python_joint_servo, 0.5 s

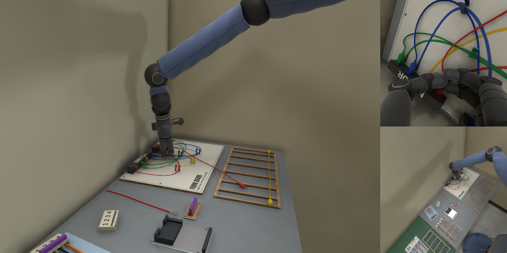R joints 84 55 -122 71 -63 -14 6, 734 -757 25, -4 -40 -92, -26 89 -37, 0, tips 0 -4 158, 15 8 160, -15 11 160. Torso joints 863. Base. Camera 538 331 446, 9 -96 -27, -99 -10 4
arm.servo_j([1.461, 0.965, -2.134, 1.247, -1.106, -0.241, 0.103])
arm.gripper.move(0.000)
arm.move_thumb(0.000, -0.004, 0.158)
arm.move_index(0.015, 0.008, 0.160)
arm.move_middle(-0.015, 0.011, 0.160)
torso.move(0.863)
base.move(0.000, 0.000, 0.000)

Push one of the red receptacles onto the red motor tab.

arm.servo_j([1.459, 0.969, -2.127, 1.253, -1.106, -0.252, 0.106])
arm.move_thumb(0.000, -0.003, 0.157)
arm.move_index(0.015, 0.005, 0.159)
arm.move_middle(-0.015, 0.006, 0.159)
base.move(0.000, 0.000, 0.003)
